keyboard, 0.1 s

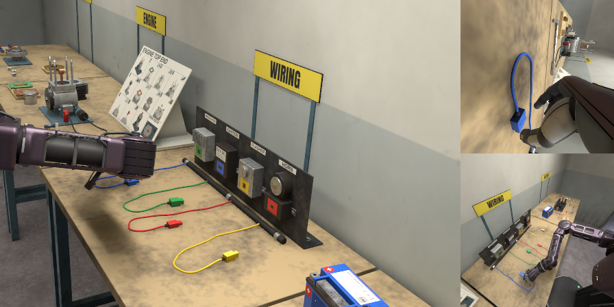R -266 654 1432, 61 65 46, -60 1 80, 22, tips 13 15 105, 13 63 105, 5 37 63, -9 33 55, -18 32 50. Base. Camera 1468, 2 37 93, 100 -6 0

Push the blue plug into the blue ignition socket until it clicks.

> d2 f6 w2 x6 thumb 0 1 0 index 0 -2 0
